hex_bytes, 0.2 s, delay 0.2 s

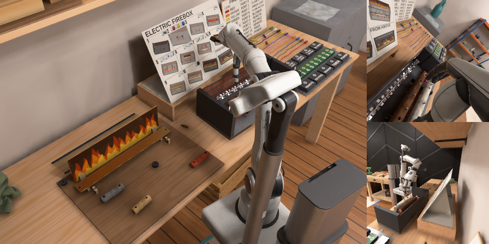R 295 981 1393, 9 99 -7, 70 -1 71, 114, tips 21 1 177, 34 135 178, 9 138 178, -14 57 94, -30 56 84. Base. Camera 1199, 0 68 73, 100 0 0

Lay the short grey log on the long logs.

8595948207D68116D96797FF8528017FF7BF8018007A3800800800800800800800800800800
